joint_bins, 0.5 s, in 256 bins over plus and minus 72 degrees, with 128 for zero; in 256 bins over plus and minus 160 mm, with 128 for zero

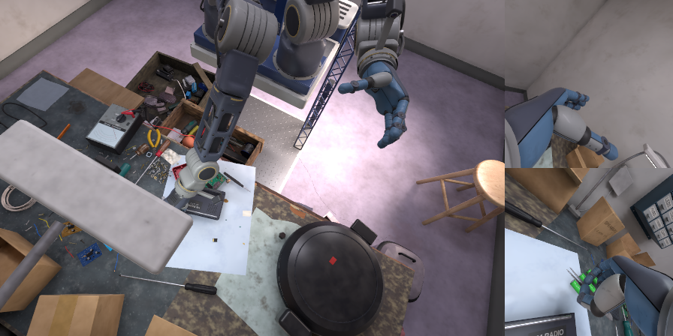R joints -40 69 -23 89 74 -13 -21, 793 48 859, 11 -2 -99, 94 -33 11, 0, tips 15 31 90, 16 45 92, 5 37 54, -8 36 48. L joints 50 -3 5 147 -33 -60 117, 580 341 1342, 94 -34 11, -35 -93 10, 81, tips 13 10 103, 18 -89 104, 3 -89 105, -11 -90 102. Torso joints 654. Camera 891 278 1639, -42 -13 -90, -48 87 9

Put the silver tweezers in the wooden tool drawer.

141 114 157 171 63 72 183 0 128 128 128 128 128 128 128 128 128 128 128 128 128 128 128 128 128 128 128 255 128 128 128 128 128 128 128 128 128 128 128 128 127
